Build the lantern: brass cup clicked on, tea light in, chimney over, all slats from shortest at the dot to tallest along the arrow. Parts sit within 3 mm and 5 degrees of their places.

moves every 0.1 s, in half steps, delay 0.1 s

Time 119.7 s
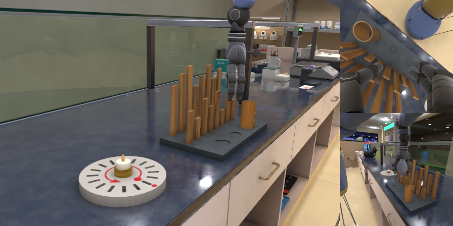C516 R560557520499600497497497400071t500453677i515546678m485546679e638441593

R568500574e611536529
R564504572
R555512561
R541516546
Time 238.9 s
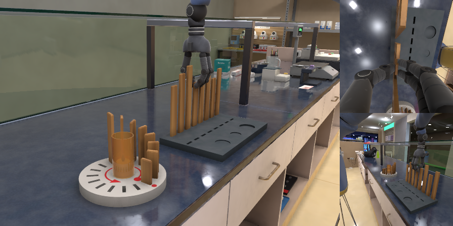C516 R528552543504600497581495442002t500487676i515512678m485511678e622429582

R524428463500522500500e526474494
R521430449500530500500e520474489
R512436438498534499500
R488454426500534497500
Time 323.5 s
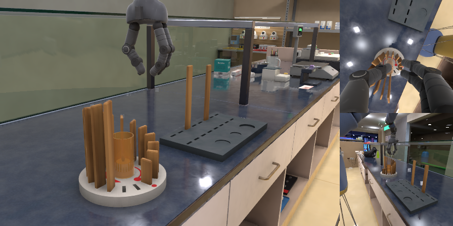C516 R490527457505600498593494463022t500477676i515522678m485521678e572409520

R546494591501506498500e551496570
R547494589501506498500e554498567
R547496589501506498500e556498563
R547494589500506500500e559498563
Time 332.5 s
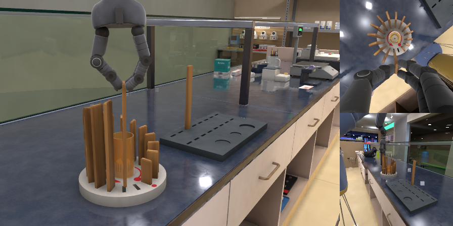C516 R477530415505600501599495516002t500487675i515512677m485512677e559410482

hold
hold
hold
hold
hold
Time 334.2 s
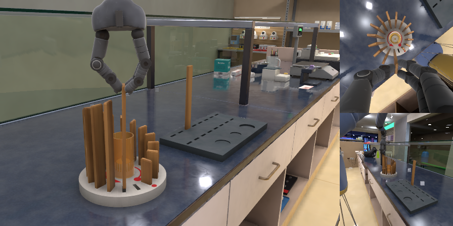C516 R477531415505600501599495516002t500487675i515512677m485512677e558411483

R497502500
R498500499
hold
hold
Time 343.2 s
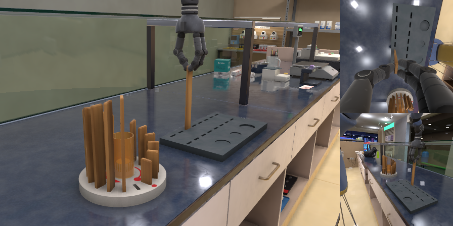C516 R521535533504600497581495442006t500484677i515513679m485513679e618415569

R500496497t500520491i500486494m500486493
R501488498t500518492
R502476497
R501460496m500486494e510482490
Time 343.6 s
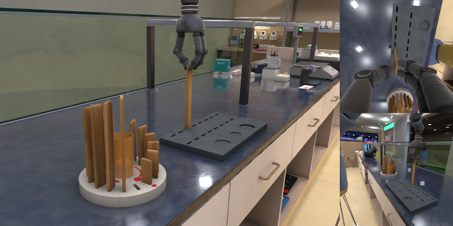C516 R521534533504600497581495442002t500487676i515512678m485511678e618415569

R500450490e510476485
R497454473500494500500e500480483
R494468452500488500500e488484479
R490480427500484500500e473486472
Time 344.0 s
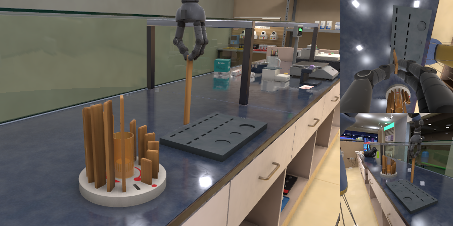C516 R520525529504600497583495444002t500487676i515512678m485511678e619410566

R488484406500480500500e464486465
R489488397500478500500e459486461
R490492393500476500500e455488459
R488494394500476500500e454490458
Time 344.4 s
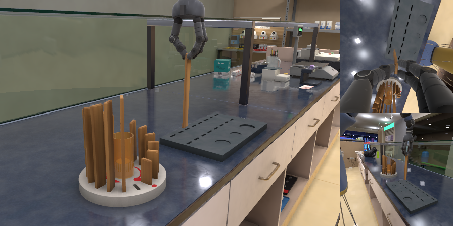C516 R518522509505600498591495458002t500487676i515512678m485511678e612405557

R487494393500476500500e452492457
R487496393497476500500e452492454
R487496393497476500500
R488496392498476499500
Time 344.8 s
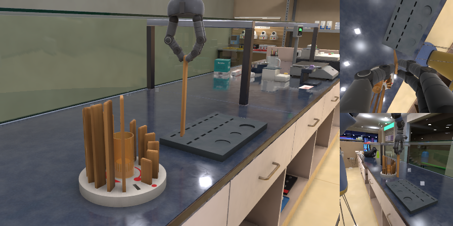C516 R514522483505600499597495478002t500487676i515512678m485511678e599401543

R488496392500476500500
R487496393499476502500e454494441
R487496393497476500500e457492439
R487496393497476500500
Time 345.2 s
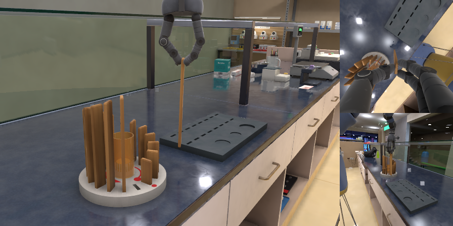C516 R511521462505600500600495494002t500487676i515512678m485511678e590400532

R487496393500476500500
R486496395500476500500
R484496394499476502500e462498425
R481496394499476502500e465500422
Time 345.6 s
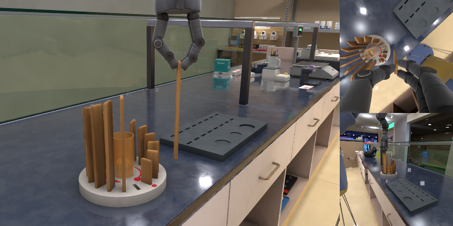C516 R508521439506600501599494513002t500487676i515512678m485511678e580398515

R479496397499476502500e464502419
R472498407499474502500e467504421
R466498420499474502500e471506423
R455498446500476500500e476508437
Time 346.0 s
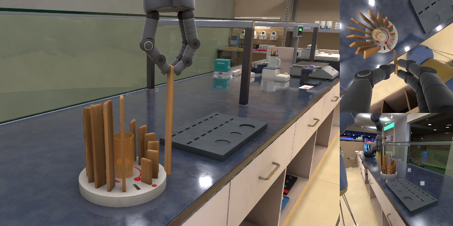C516 R502521418505600502594495533002t500487676i515512678m485511678e573398496

R447500475500478500500e479510449
R443504504499480502500e485510470
R446510525499482502500e486512485
R461518529499486502500
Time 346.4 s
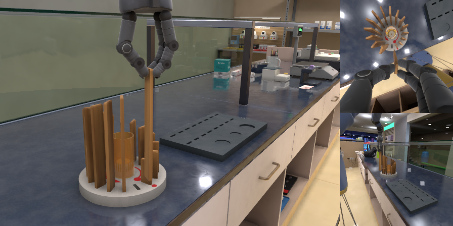C516 R489522414505600503588494548002t500487676i515512678m485511678e569399483

R477524518499492502500
R491522509
R500516503
R503508500
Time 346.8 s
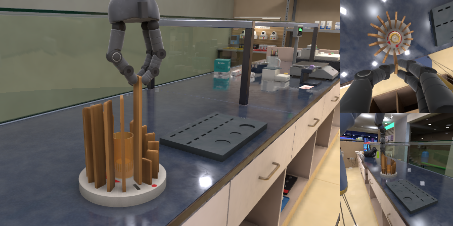C516 R485527418505600502585495552002t500487676i515512678m485511678e566402483

hold
hold
hold
hold
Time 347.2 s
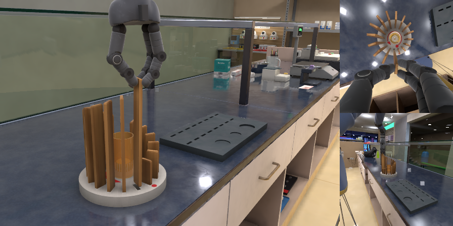C516 R485528418505600502585495552002t500487676i515512678m485511678e565403484

hold
R503498500
hold
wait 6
R498498499500498500500
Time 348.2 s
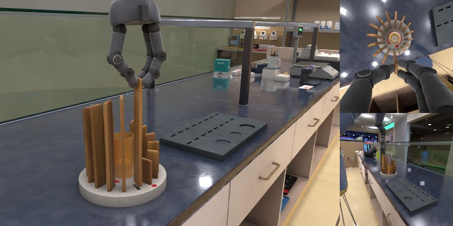C516 R485528419505600502585495552002t500487676i515512678m485511678e565403484

R496500499501498498500
R496502499
R497502498503498500500
hold
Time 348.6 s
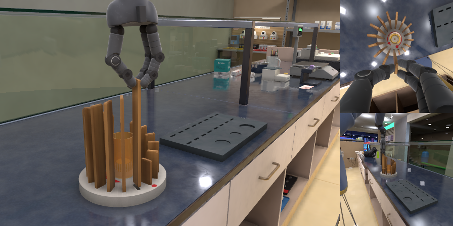C516 R484529419505600503585494553002t500487676i515512678m485511678e565403483

hold
R501498498
hold
hold
hold
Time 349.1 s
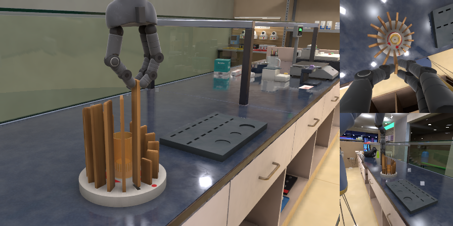C516 R483529419505600504584493554002t500487676i515512678m485511678e565403481

hold
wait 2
R501498496
R501500496
hold
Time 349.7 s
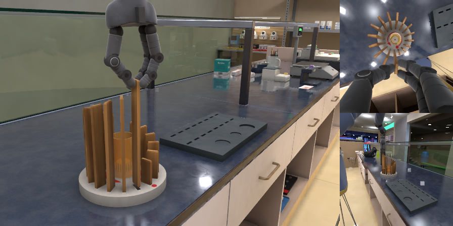C516 R483529418505600504584493554002t500487676i515512678m485511678e564403481

R501500498
R501502498
R503506500
R503506500
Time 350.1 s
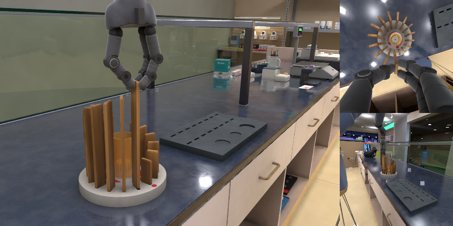C516 R483530418505600504584493554002t500487676i515512678m485511678e564404481

R501506498
R501508498
R503508500
R502508501497500500500
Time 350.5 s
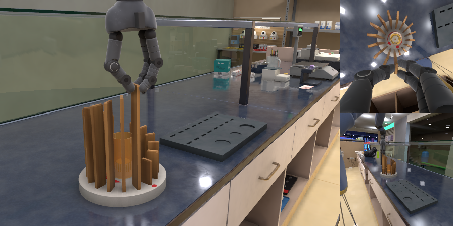C516 R483532418505600504584493554002t500487676i515512678m485511678e563405481

R502508501
R503508502
R503506500
R502504497
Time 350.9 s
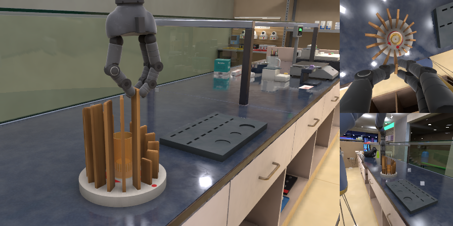C516 R483534419505600503584494554002t500487676i515512678m485511678e562406483

R502502497
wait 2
Rt500512495i500489496m500489496
R503496500t500504499i500496499m500496499
R504494498t500499500i500501500m500501500
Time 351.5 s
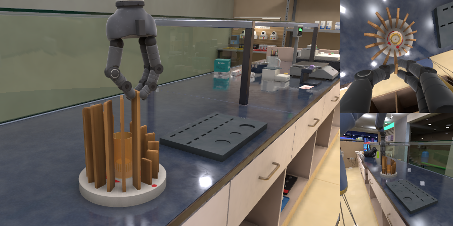C516 R483535419505600503584494554002t500487676i515512678m485511678e562406483

R502492497
R503488495t500499499i500502499m500501499
R505486493t500498499i500502499m500502499
R505482493t500493500i500508500m500508500
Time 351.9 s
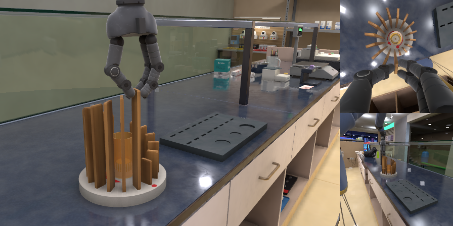C516 R483534418505600502584494554006t500485676i515514678m485513678e562406483

R505480493t500492500m500508500
R504478498t500495501
R503472500
R500456500
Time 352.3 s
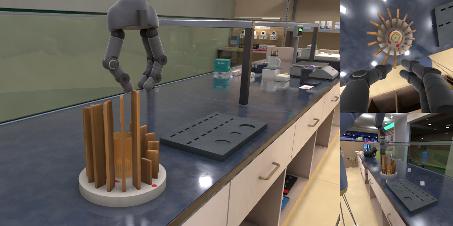C516 R484530417505600502584494554021t500477676i515521678m485520678e564404483

R499438502499500502500t500495500i500505500m500505500
R500426503498500506500t500491500i500509500m500509500
R502424504497500508500e538466512
R502434504497500505500e531472507
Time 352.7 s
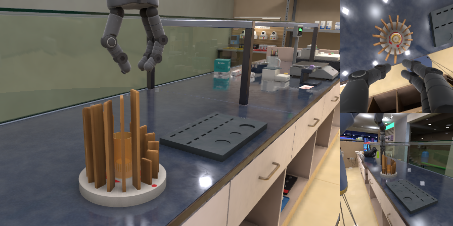C516 R483518418503600502584497554029t500473677i515525678m485525678e570398483

R500448503498500503500t500498500
R500474500
R501496498
hold
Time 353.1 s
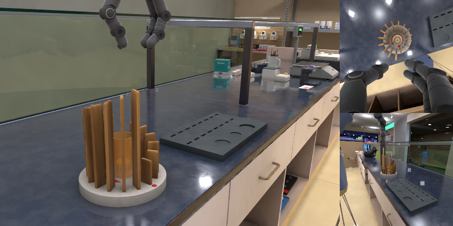C516 R484507419500600500584500554039t500468677i515530678m485530678e575393484

hold
hold
hold
hold
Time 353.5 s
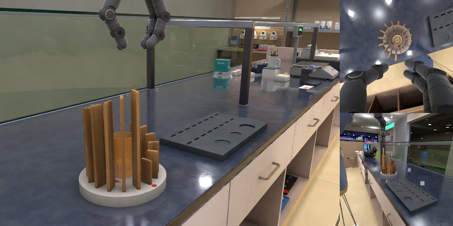C516 R483507419500600500584500554039t500468677i515530678m485530678e575393484

hold
hold
hold
hold
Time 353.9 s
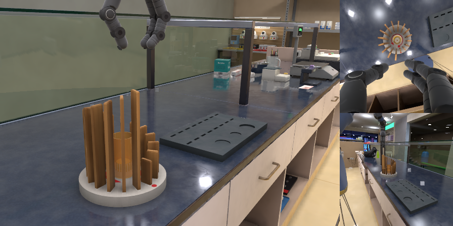C516 R484507419500600500584500554039t500468677i515530678m485530678e575393484

hold
hold
hold
hold
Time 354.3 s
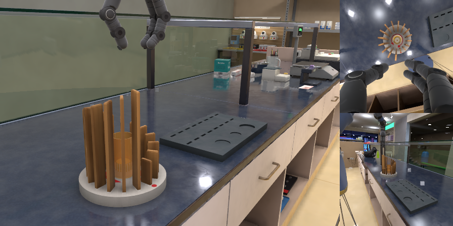C516 R484507419500600500584500554039t500468677i515530678m485530678e575393484

hold
hold
hold
hold
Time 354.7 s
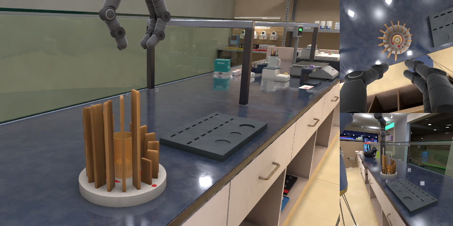C516 R484507419500600500584500554039t500468677i515530678m485530678e575393484

done
